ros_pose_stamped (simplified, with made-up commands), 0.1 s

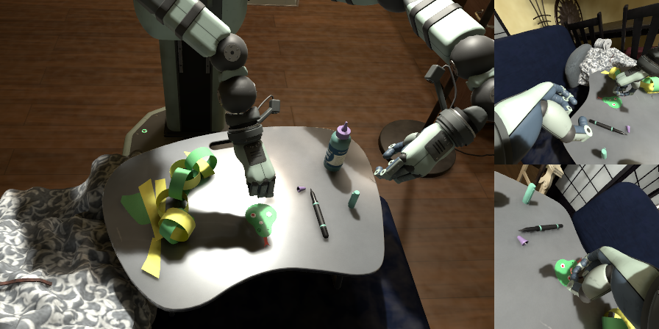R 532 141 258, 1 1 -100, 93 37 1, 0, tips 14 35 90, 16 45 91, 6 37 58, -9 35 51. L 581 334 394, -33 -48 -82, -82 57 -1, 16, tips 13 -19 91, 14 -59 91, 5 -36 63, -9 -34 56. Camera 1044 38 932, -65 9 -75, 6 100 7
right_pose: {position: {x: 0.5323, y: 0.1414, z: 0.2578}, orientation: {x: 0.562, y: 0.827, z: 0.005, w: 0.001}}
right_gripper: {position: 0.0000}
right_thumb: {thumb_x: 0.0139, thumb_y: 0.0349, thumb_z: 0.0904}
right_index: {index_x: 0.0157, index_y: 0.0454, index_z: 0.0914}
right_middle: {middle_x: 0.0056, middle_y: 0.0370, middle_z: 0.0576}
right_ring: {ring_x: -0.0086, ring_y: 0.0349, ring_z: 0.0510}
left_pose: {position: {x: 0.5815, y: 0.3337, z: 0.3940}, orientation: {x: 0.440, y: -0.845, z: 0.144, w: 0.268}}
left_gripper: {position: 0.0160}
left_thumb: {thumb_x: 0.0134, thumb_y: -0.0193, thumb_z: 0.0905}
left_index: {index_x: 0.0140, index_y: -0.0594, index_z: 0.0911}
left_middle: {middle_x: 0.0055, middle_y: -0.0365, middle_z: 0.0626}
left_ring: {ring_x: -0.0085, ring_y: -0.0336, ring_z: 0.0557}

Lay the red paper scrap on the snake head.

right_pose: {position: {x: 0.5359, y: 0.1489, z: 0.2354}, orientation: {x: 0.578, y: 0.816, z: 0.005, w: 0.002}}
right_gripper: {position: 0.0003}
right_thumb: {thumb_x: 0.0147, thumb_y: 0.0366, thumb_z: 0.0895}
right_index: {index_x: 0.0159, index_y: 0.0433, index_z: 0.0904}
right_middle: {middle_x: 0.0055, middle_y: 0.0370, middle_z: 0.0574}
right_ring: {ring_x: -0.0086, ring_y: 0.0349, ring_z: 0.0509}
left_pose: {position: {x: 0.5814, y: 0.3339, z: 0.3936}, orientation: {x: 0.440, y: -0.845, z: 0.144, w: 0.268}}
left_gripper: {position: 0.0162}
left_thumb: {thumb_x: 0.0135, thumb_y: -0.0193, thumb_z: 0.0914}
left_index: {index_x: 0.0137, index_y: -0.0594, index_z: 0.0911}
left_middle: {middle_x: 0.0055, middle_y: -0.0365, middle_z: 0.0627}
left_ring: {ring_x: -0.0085, ring_y: -0.0336, ring_z: 0.0558}
